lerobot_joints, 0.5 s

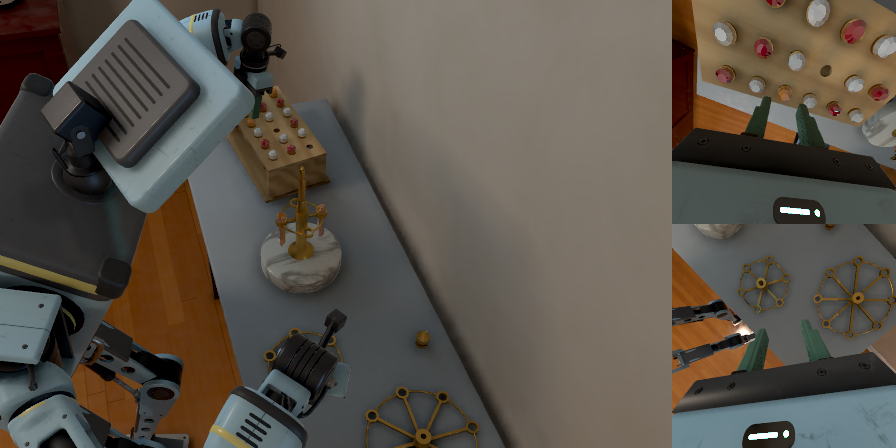R joints 110 54 -76 114 99 -75 -19, 477 -170 223, 9 43 -90, 98 -21 0, 46. L joints -31 69 66 104 86 -106 32, 271 609 155, -11 -8 -99, 58 -82 1, 36. Torso joints 404. Base. Camera 481 -730 1220, 1 67 -74, 100 3 5
{"right_j1.pos": 110.5, "right_j2.pos": 54.3, "right_j3.pos": -75.9, "right_j4.pos": 114.5, "right_j5.pos": 98.6, "right_j6.pos": -75.3, "right_j7.pos": -18.6, "right_grip.pos": 42, "left_j1.pos": -31.1, "left_j2.pos": 69.5, "left_j3.pos": 66.4, "left_j4.pos": 104.4, "left_j5.pos": 85.7, "left_j6.pos": -105.6, "left_j7.pos": 31.6, "left_grip.pos": 33, "t1.pos": 404.3, "forward.pos": 0.0, "left.pos": 0.0, "turn_left.pos": 0.0}

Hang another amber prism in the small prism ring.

{"right_j1.pos": 110.4, "right_j2.pos": 54.2, "right_j3.pos": -75.9, "right_j4.pos": 114.5, "right_j5.pos": 98.6, "right_j6.pos": -75.3, "right_j7.pos": -18.6, "right_grip.pos": 42, "left_j1.pos": -31.4, "left_j2.pos": 69.4, "left_j3.pos": 65.0, "left_j4.pos": 104.4, "left_j5.pos": 84.8, "left_j6.pos": -104.3, "left_j7.pos": 31.5, "left_grip.pos": 33, "t1.pos": 404.2, "forward.pos": 0.0, "left.pos": 0.1, "turn_left.pos": 0.0}
